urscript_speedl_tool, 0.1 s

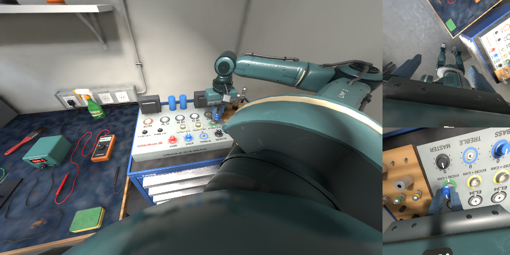R 109 345 425, 0 100 0, -98 0 -21, 18. L -343 -33 25, 0 100 0, 65 0 76, 110. Base. Head -49 44. Camera 458, 0 70 71, 100 0 0

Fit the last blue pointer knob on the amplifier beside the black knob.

speedl(in_tool([0.133, 0.163, 0.014, -0.06, -0.01, 0.05]), a=5) # right
rq_move(254) # right
speedl(in_tool([0.000, 0.000, 0.000, 0.00, 0.00, 0.00]), a=5) # left
rq_move(0) # left
set_base([0.000, 0.000, 0.00])
set_head([0.00, 0.00])
